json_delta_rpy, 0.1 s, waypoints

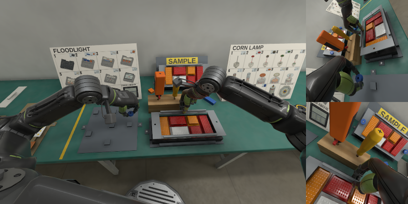R 463 -53 72, -29 5 -96, 94 22 -27, 2, tips 14 38 124, 24 55 125, 7 56 125, -10 43 56, -22 42 51. L 381 180 91, 9 10 -99, -71 71 1, 9, tips 16 -31 124, 16 -64 125, 6 -45 63, -10 -43 56, -22 -41 51. Base. Head 12 48. Camera 100 18 509, 65 14 -75, 21 -98 0

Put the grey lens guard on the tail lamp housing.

{"right": {"position": {"x": -0.5, "y": 0.2, "z": -2.1}, "rotation": {"roll": -0.1, "pitch": -2.0, "yaw": 0.0}, "grip": 0.00, "thumb": {"thumb_x": 1.6, "thumb_y": 24.0, "thumb_z": -10.0}, "index": {"index_x": -1.8, "index_y": -6.8, "index_z": -2.1}, "middle": {"middle_x": -2.0, "middle_y": -10.3, "middle_z": -5.0}, "ring": {"ring_x": 0.2, "ring_y": -0.6, "ring_z": 0.3}, "little": {"little_x": 0.5, "little_y": -0.5, "little_z": 0.8}}, "left": {"position": {"x": -0.4, "y": -0.4, "z": 0.3}, "rotation": {"roll": 0.2, "pitch": -0.4, "yaw": 0.0}, "grip": 0.00, "thumb": {"thumb_x": 2.2, "thumb_y": -20.1, "thumb_z": -7.0}, "index": {"index_x": 2.8, "index_y": 21.0, "index_z": -8.0}, "middle": {"middle_x": 0.0, "middle_y": -0.1, "middle_z": 0.0}, "ring": {"ring_x": -0.1, "ring_y": -0.3, "ring_z": -0.3}, "little": {"little_x": 0.7, "little_y": 0.9, "little_z": 0.8}}, "base": {"forward": 0.2, "left": 0.4, "turn_left": 0.0}}
